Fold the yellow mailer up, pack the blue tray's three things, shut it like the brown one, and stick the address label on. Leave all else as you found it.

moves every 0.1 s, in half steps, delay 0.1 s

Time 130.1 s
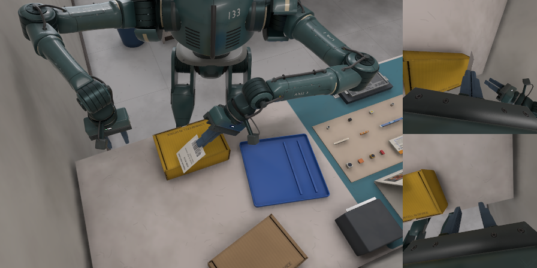C558 R436682354500600500406500467040e389621413 L494672350433571476434429476000e602641385

L479512563
L491502529
hold
hold
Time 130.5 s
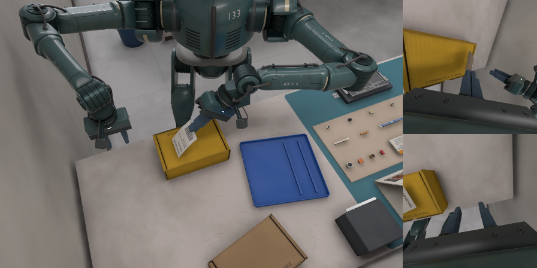C558 R436683354500600500406500467040e389622413 L490674361433571477433429476000e601641384

hold
L500500500
L500504500
L498524499
L499544497
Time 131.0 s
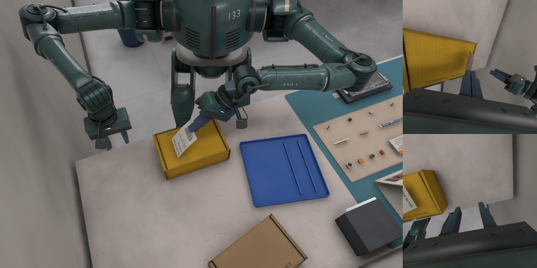C558 R436683354500600500406500467040e389622413 L490675361433571477433429476000e601641384

L508552501
L519548506
L526546511
L526544511
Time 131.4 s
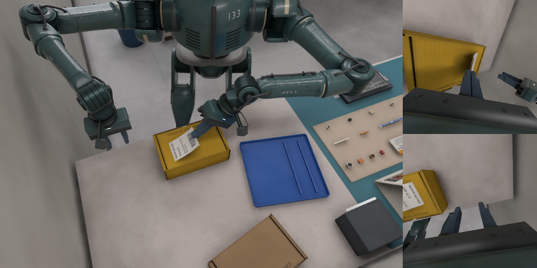C558 R436683354500600500406500467040e389622413 L492685362433571477433429476000e602646385

L520536508
L513526505e510510508
L508514501e507500505
L504506502500500500510
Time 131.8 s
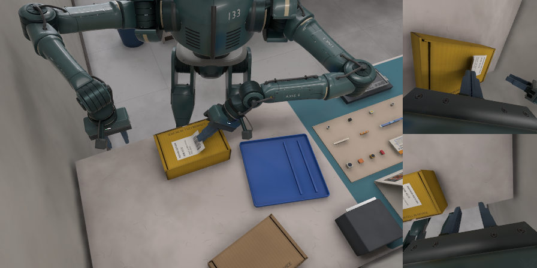C558 R436683354500600500406500467040e389622413 L495692363433571477433429476000e606651387

hold
L500502500
hold
hold
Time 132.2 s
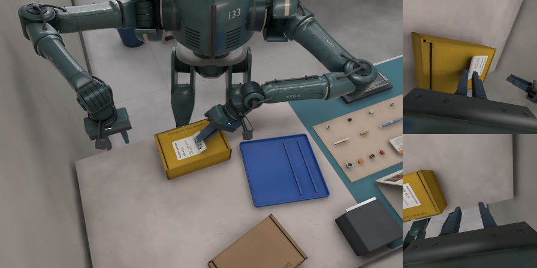C558 R436683354500600500406500467040e389621413 L496692363433571477434429476010e607651388

hold
L521492506
L536484512501500498514
L525480508506498485500
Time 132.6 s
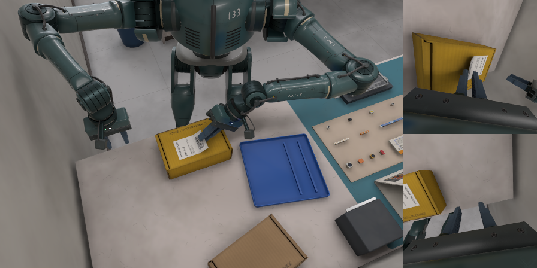C558 R436683354500600500406500467040e389621413 L498691364433571477433429476010e608650389

L498482499511500468500
L481494492516500455500
L479508494519500447500
L481514494520500446500e384446455
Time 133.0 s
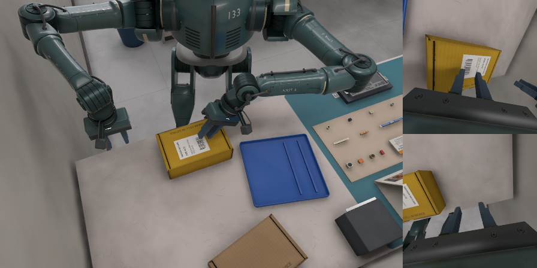C558 R436683354500600500406500467040e389621413 L498689364453587483419450471024e601642384

L481512492520500446500
L481510492518500449500
L484510496517500453500
L491506496511500468500
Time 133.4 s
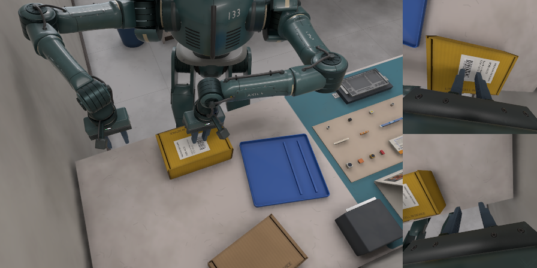C558 R436683354500600500406500467040e389621413 L494692363489599497406489467024e577633377

L496502498504500484500
hold
L500500500
hold
hold
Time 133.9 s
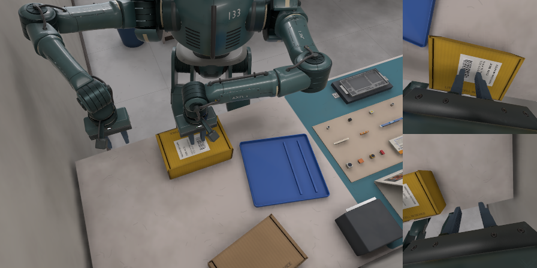C558 R436683354500600500406500467040e389621413 L493692362500600500406500467024e567632376

L500514500
L502530501500498500500
L502536501
L501528498
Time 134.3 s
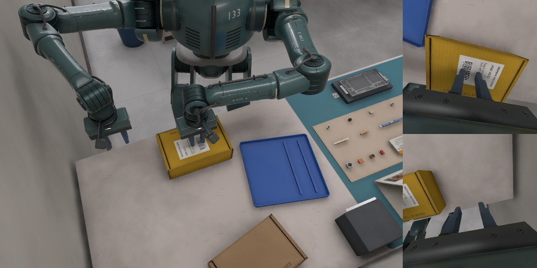C558 R436683354500600500406500467040e389621413 L494696362500600500406500466024e567633376

L500504500
L496492498
L480490492
L464494488
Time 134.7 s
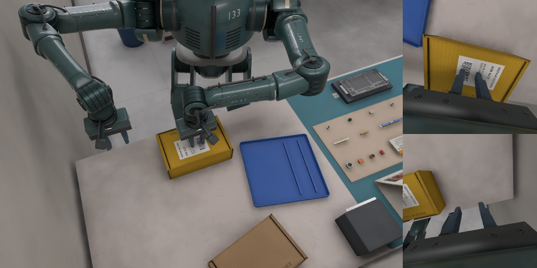C558 R436683354500600500406500467040e389621413 L493696362500600500406500466024e567634376

L470512490
L487522495e489508500
L501506498e502496501
L498492499
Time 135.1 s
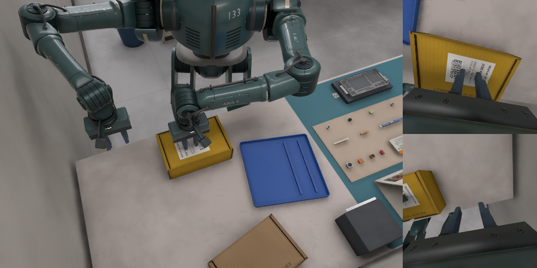C558 R436682355500600500406500467040e389621413 L488697360500600500406500466024e561635376

L481490492
L464494488
L471512491
L489524495
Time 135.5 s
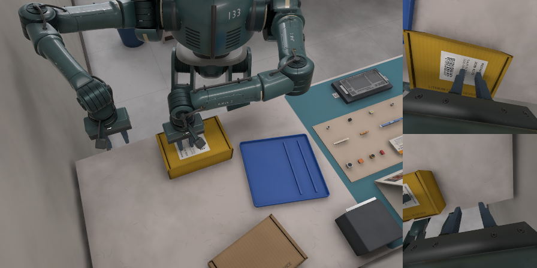C558 R436683354500600500406500467040e389621413 L483696359500600500406500466024e557635376

L501520498
hold
hold
L505478504
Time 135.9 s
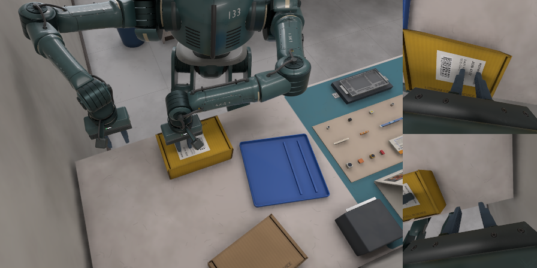C558 R436683355500600500406500467040e389621413 L483697359500600500406500466024e556636376

L511442511502500501536
L529428529e537454504
L551442551
L561458563
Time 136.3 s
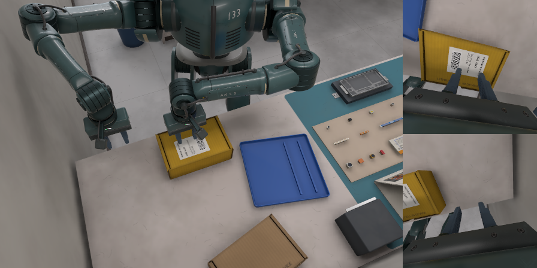C558 R436683354500600500406500467040e389622413 L487687363500600500406500466043e559631376

L564466567
L565470569
L565470568
L564470567
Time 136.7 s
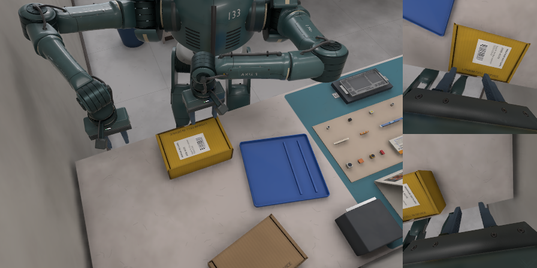C558 R436683354500600500406500467040e389622413 L501679377500600500406500466060e574625378

L558472560
L537482541
L518492520
hold
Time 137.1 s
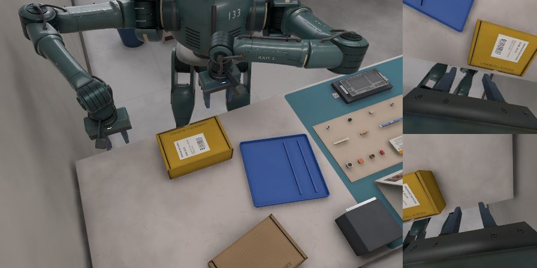C558 R436683354500600500406500467040e389622413 L511675387500600500406500466060e585622381

L502500501
hold
hold
hold
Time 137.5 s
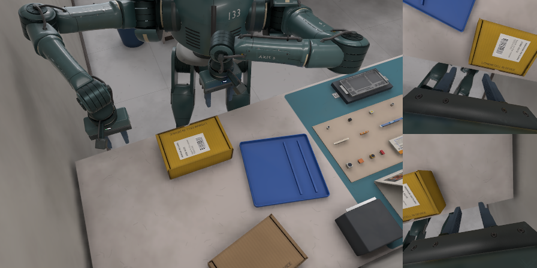C558 R436683354500600500406500467040e389622413 L511675387500600500406500466060e586622382

hold
hold
hold
hold
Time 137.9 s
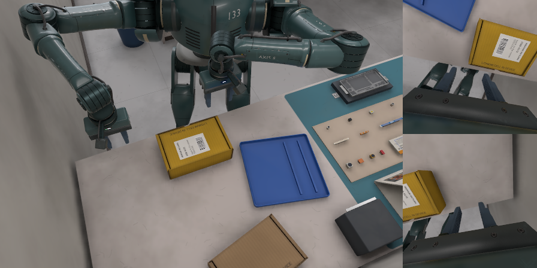C558 R436683354500600500406500467040e389622413 L511675387500600500406500466060e586622382

done
